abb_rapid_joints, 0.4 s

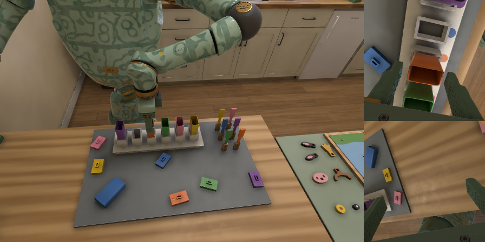R joints 25 38 0 122 118 -138 90, 427 -278 245, 30 37 -88, 0 -92 -39, 110. L joints 90 41 -112 120 98 -83 21, 363 166 115, 1 0 -100, -100 -9 -1, 58. Torso joints 425. Base. Camera 850 251 626, -69 4 -72, 1 100 4
T_ROB_R: MoveAbsJ [25.4,37.9,0.1,121.8,118.0,-138.3,89.9], vmax, fine, tool0;
T_ROB_R: g_MoveTo 110.0;
T_ROB_L: MoveAbsJ [89.6,41.3,-112.0,119.6,98.1,-83.5,21.2], vmax, fine, tool0;
T_ROB_L: g_MoveTo 58.3;
Set_torso [425.0];
Set_base [0.0,0.0,0.0];

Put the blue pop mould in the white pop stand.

T_ROB_L: MoveAbsJ [96.3,35.2,-108.9,114.6,109.7,-92.7,0.5], vmax, fine, tool0;
T_ROB_L: g_MoveTo 61.3;
